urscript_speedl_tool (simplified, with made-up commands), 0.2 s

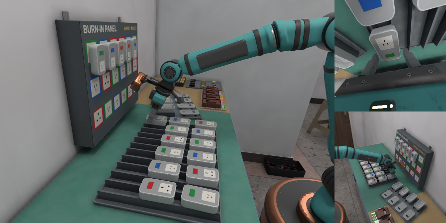R -51 377 832, -35 93 7, -19 0 -98, 68. Camera 437, 2 39 92, 100 -4 0

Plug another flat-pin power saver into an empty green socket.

speedl(in_tool([0.010, 0.000, 0.025, 0.00, 0.00, 0.00]), a=5)
rq_move(98)
